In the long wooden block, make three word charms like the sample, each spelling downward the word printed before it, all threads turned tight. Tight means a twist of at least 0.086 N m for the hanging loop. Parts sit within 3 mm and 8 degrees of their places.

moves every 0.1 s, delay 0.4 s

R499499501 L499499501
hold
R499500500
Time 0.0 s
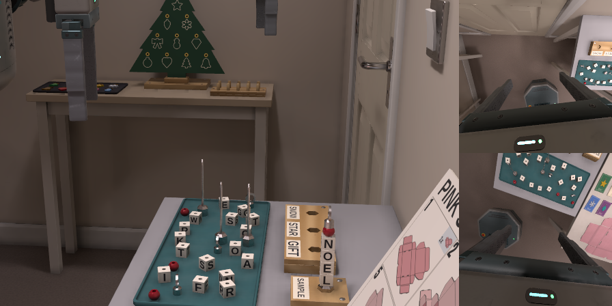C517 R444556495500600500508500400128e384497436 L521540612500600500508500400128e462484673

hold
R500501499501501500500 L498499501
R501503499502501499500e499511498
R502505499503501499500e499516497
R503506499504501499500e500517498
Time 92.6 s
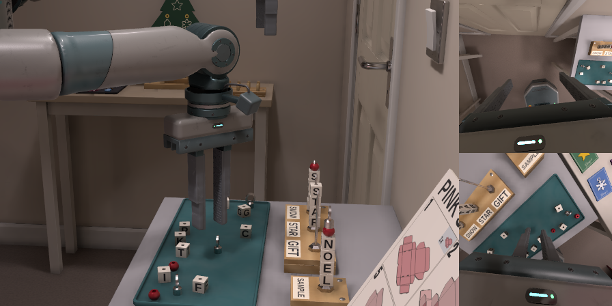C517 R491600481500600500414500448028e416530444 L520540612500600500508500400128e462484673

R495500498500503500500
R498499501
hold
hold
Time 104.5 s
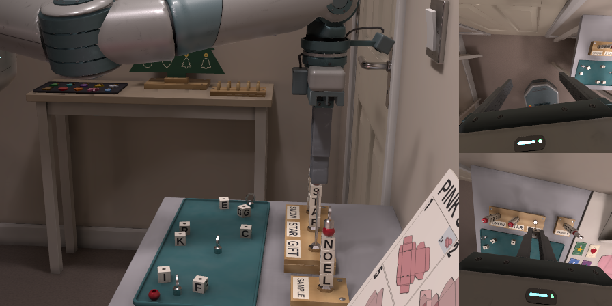C517 R534581482500600500494500400017e450524468 L521540612500600500508500400128e462484673

R499536501
R499541501
R499541501
R499537501
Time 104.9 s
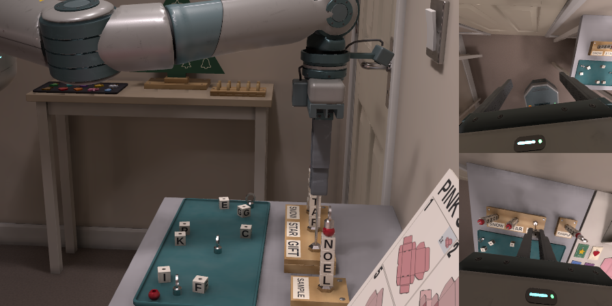C517 R534586483500600500494500400017e450526468 L520540612500600500508500400128e462484673

R499527501
R498518501
R499509501
hold
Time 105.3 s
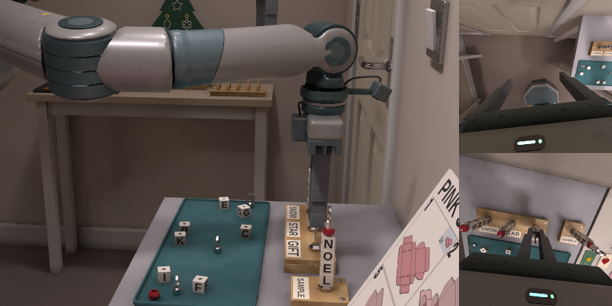C517 R534600483499600500494500400017e450532469 L521540612500600500508500400128e462484673

hold
hold
R499500501500500500511
hold
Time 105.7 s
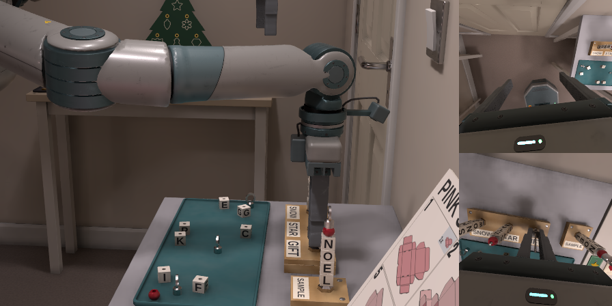C517 R534606482500600500494500400017e449535469 L520540612500600500508500400128e462484673

hold
hold
R498495501
R496487501
R492479500500501499500
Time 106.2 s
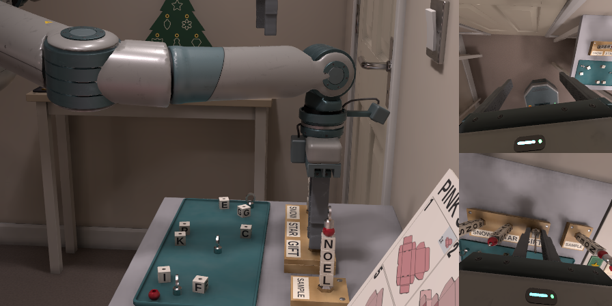C517 R534607482500600500494500400028e450536470 L521540612500600500508500400128e462484673

R475478497500502499500
R456483492500504500500
R443492482500507500500
R440500473500509500500
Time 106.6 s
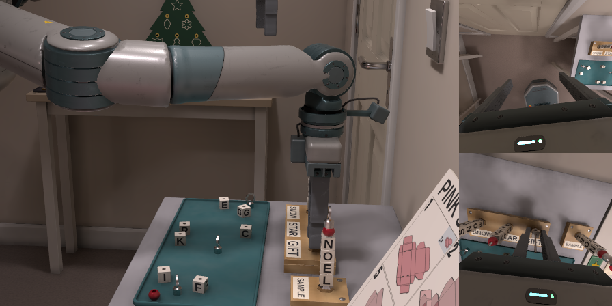C517 R534606483500600500494500400028e449535469 L520540612500600500508500400128e462484673

R441504466500511501500
R442506464501511501500
R442506463501511501500
R443506464500511501500
